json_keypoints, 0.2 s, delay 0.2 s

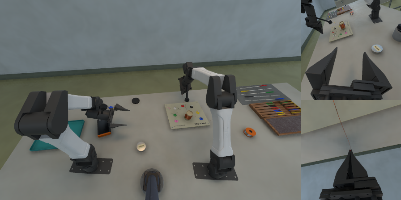R 565 -212 30, 43 7 -90, -12 99 3, 1. L 265 146 129, 6 -94 -33, -90 9 -42, 75. Camera -81 3 645, 68 3 -73, 4 -100 0
{"right": {"points": [513.3, -220.7, 137.9, 565.9, -222.0, 29.5, 563.5, -201.6, 30.1]}, "left": {"points": [257.1, 259.2, 168.0, 221.8, 150.3, 108.6, 307.5, 142.0, 148.6]}}

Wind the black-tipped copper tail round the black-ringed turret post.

{"right": {"points": [517.1, -205.9, 122.3, 568.4, -206.2, 13.3, 565.9, -186.4, 13.9]}, "left": {"points": [257.1, 259.0, 168.0, 221.7, 150.1, 108.5, 307.4, 141.7, 148.6]}}
